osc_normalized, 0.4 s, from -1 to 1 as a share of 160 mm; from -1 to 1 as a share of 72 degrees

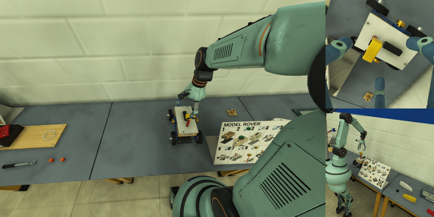R 389 45 325, -6 10 -99, 100 0 -6, 88, tips 0 -53 146, 45 26 147, -44 26 147. Base. Camera 43 205 767, 62 -4 -78, -7 -100 0

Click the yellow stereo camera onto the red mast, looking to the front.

[-0.040, 0.494, 0.152, 0.371, -0.044, -0.003, -0.31, 0.000, 0.000, 0.000, 0.000, 0.000, 0.000, 0.000, 0.000, 0.000, 0.000, 0.000, 0.000]
